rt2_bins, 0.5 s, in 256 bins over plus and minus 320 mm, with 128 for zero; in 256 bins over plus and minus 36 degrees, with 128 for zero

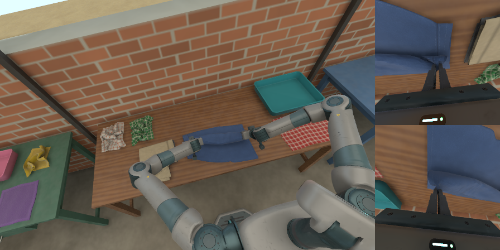R 646 -171 124, 57 0 -82, -1 100 0, 4. L 704 196 78, 57 0 -82, 0 100 0, 10. Base. Camera 88 235 1198, 56 -3 -83, -22 -97 -11

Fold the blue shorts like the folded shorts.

0 112 128 113 128 128 128 244 120 128 121 128 128 128 244 128 128 128
